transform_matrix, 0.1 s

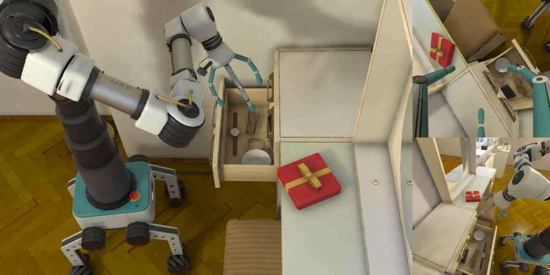R 526 -20 389, 37 -27 -89, -20 91 -36, 144, tips 0 -78 199, 68 39 199, -68 39 199. Camera 437 -1070 1566, -3 61 -79, 99 -7 -9
matrix: -0.906 -0.198 0.374 0.526 -0.311 0.911 -0.271 -0.020 -0.287 -0.362 -0.887 0.389; gripper: 0.144; thumb: 0.000 -0.078 0.199; index: 0.068 0.039 0.199; middle: -0.068 0.039 0.199

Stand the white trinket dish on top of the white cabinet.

matrix: -0.906 -0.198 0.375 0.526 -0.311 0.911 -0.272 -0.021 -0.288 -0.363 -0.886 0.364
